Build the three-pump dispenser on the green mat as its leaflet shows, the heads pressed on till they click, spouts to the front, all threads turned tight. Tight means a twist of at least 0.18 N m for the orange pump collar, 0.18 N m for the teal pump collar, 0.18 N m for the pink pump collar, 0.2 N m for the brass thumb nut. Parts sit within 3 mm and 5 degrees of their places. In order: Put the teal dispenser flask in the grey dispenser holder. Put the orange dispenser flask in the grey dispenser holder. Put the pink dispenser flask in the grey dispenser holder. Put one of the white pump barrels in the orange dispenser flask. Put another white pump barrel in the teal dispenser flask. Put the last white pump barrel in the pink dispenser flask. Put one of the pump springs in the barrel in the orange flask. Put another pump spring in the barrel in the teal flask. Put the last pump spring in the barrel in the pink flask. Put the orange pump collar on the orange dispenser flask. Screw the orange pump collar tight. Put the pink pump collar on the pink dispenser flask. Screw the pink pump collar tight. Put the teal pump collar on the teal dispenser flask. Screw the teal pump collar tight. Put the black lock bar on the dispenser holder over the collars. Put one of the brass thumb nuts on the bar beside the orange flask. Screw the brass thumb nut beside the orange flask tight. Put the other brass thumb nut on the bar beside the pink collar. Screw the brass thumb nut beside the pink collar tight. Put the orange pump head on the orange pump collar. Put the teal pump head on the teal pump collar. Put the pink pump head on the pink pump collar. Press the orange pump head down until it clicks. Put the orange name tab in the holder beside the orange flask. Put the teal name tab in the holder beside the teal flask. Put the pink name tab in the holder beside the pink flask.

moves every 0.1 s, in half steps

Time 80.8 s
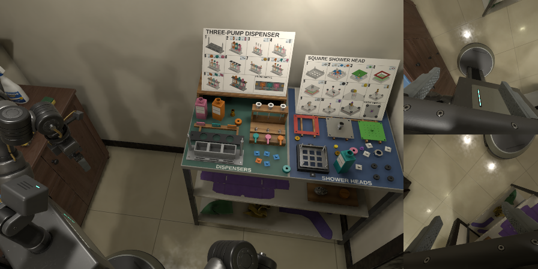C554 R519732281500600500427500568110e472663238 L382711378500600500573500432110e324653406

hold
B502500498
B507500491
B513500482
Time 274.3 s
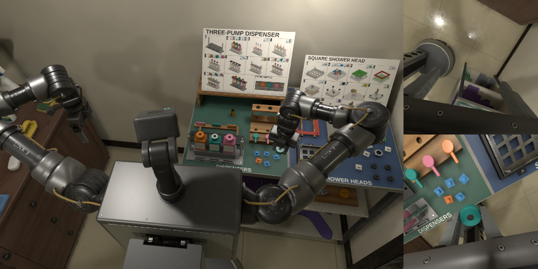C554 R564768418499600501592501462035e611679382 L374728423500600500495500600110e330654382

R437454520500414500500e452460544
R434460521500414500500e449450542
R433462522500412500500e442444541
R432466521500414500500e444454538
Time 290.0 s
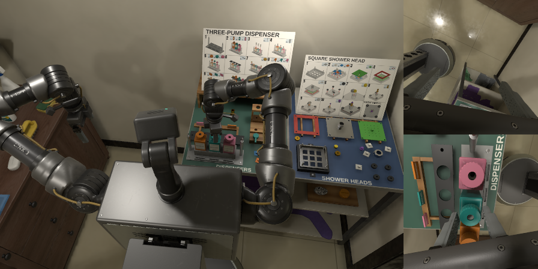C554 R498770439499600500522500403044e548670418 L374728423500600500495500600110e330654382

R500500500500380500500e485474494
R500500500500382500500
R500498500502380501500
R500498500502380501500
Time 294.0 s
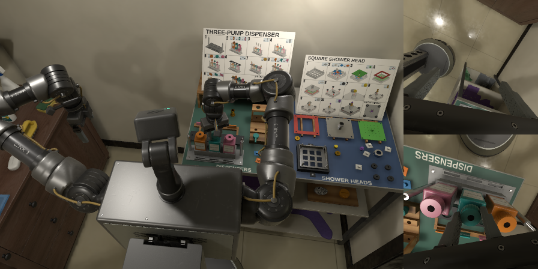C554 R498771440499600500403499475035e552679420 L374728424500600500495500600110e330654382

R498498499500518500500
hold
R500500500
R500500500499500502510
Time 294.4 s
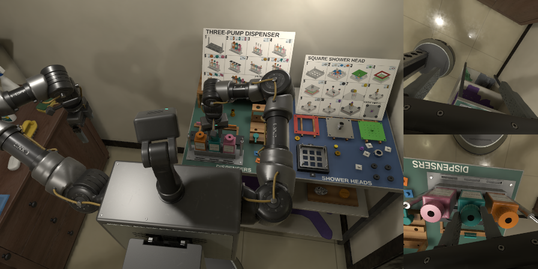C554 R498771440500600500401500483035e551679420 L374728424500600500495500600110e330654382

R500500500500500500509
hold
hold
R501498498500494500500
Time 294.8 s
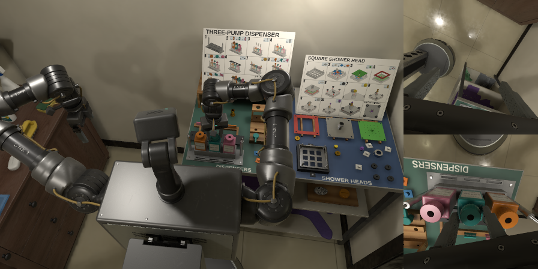C554 R498771440500600500401500483044e551679420 L374728423500600500495500600110e330654382

R503500500500470500500
R502500501500442500500e497486498
R500500500500412500500
R498498499500392500500
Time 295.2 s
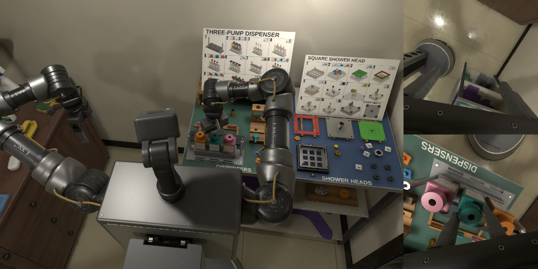C554 R498771440500600500417500445044e550676419 L374728424500600500495500600110e330654382

R498498499500384500500e491474496
R500500500500382500500
R500500500502382501500
R501500498502382501500e489474494
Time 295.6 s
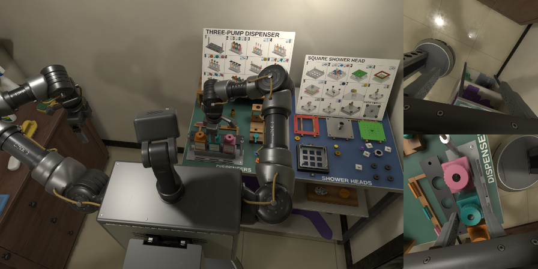C554 R498771440499600500488500401044e548672418 L374728423500600500495500600110e330654382

R501500498501380498500
R500498500501382498500
R500500500500384500500e485476494
R500500500500382500500
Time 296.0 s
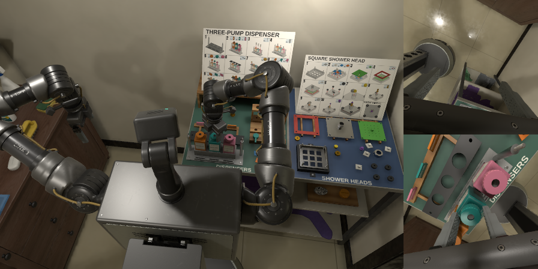C554 R498771439500600500569500428044e545666417 L374728423500600500495500600110e330654382

R500500500502382501500
R500500500502380501500e496496499
R500498500501382498500e502502501
R503500500501384498500
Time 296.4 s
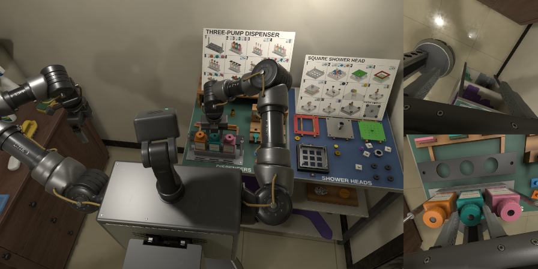C554 R498771440500600500600500507044e543664417 L374728423500600500495500600110e330654382

R500500500500382500500e500500500
R500498500500382500500e504504501
R500500500500380500500e504502501
R500500500502380501500e500500500
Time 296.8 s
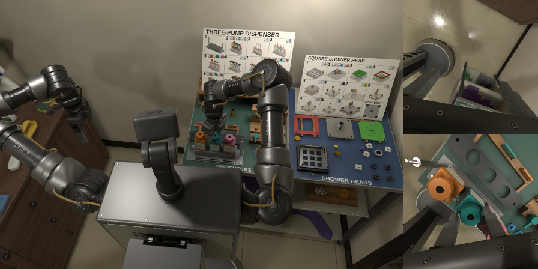C554 R498771440500600500557500582044e544664417 L374728424500600500495500600110e330654382

R500500500502382501500e500500500
R500500500501382498500e500502500
R500500500501382498500e500502500
R500500500500388500500e502502501
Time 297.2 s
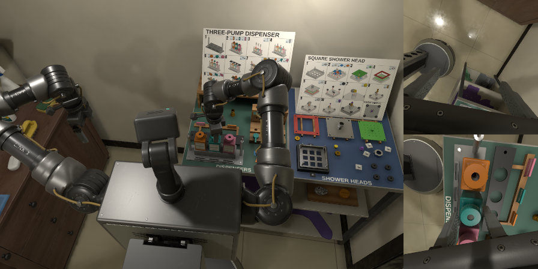C554 R498771440500600501473499596044e543664417 L374728423500600500495500600110e330654382

R501498498500418500500
R501500498500452500486
R500500500500478500500
hold
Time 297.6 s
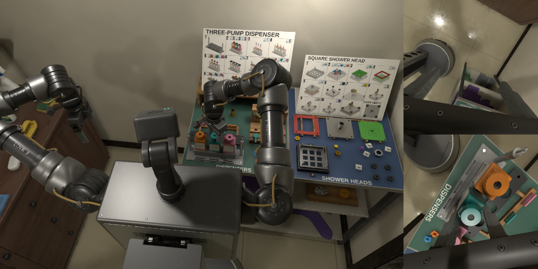C554 R498771440499600500436499577039e543664417 L374728423500600500495500600110e330654382

hold
R501500498500506500500
R501500498500530500500
R500500500500558500494
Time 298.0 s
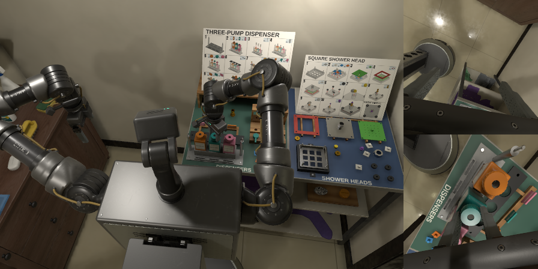C554 R498771440499600501443499582035e544664417 L374728424500600500495500600110e330654382

R500500500500586500500
R500500500499606502500
R501500498499616502500
R501500498499618502500
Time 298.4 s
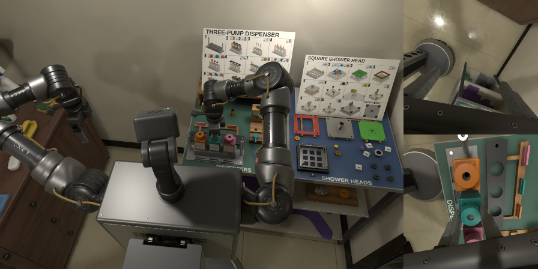C554 R498771440499600501513500599035e547669418 L374728424500600500495500600110e330654382

R498500499499618502500e509522504
R498500499499618502500
R498500499499616502500
R498500499497616500500
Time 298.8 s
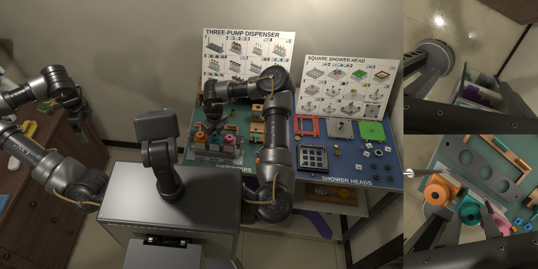C554 R498771440499600501584500554035e550674419 L374728423500600500495500600110e330654382

R498500499497618500500
R501500498499616502500e509516502
R501500498499618502500
R498500499499618502500e503500500
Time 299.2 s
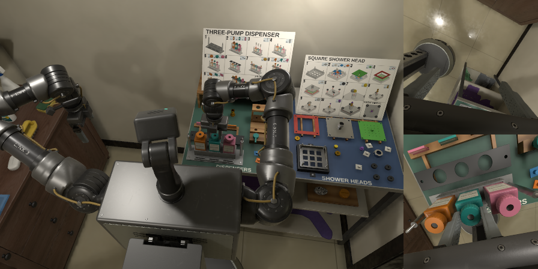C554 R498771440500600500595500470035e551678419 L374728424500600500495500600110e330654382

R498500499500618500500
R500500500500616500500e500500500
R500502500499618502500e503500500
R500500500499612502500
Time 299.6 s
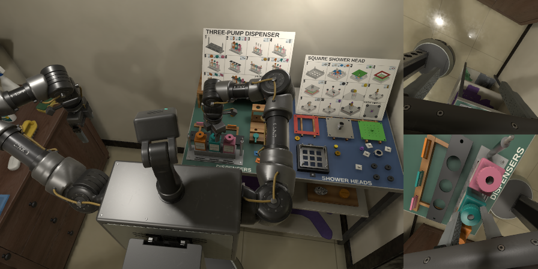C554 R498771440500600500538500408035e551678419 L374728424500600500495500600110e330654382

R500500500500582500500
R500500500500550500500e498492499
R500500500500540500500e497484498
R500500500500542500500
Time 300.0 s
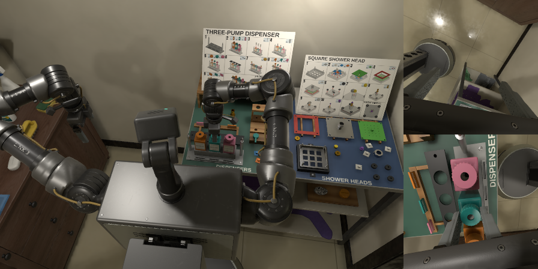C554 R498771440499600500491500400035e551678419 L374728423500600500495500600110e330654382

R500500500500544500500
R500500500500542500500
R501500498500528500500e500498500
hold
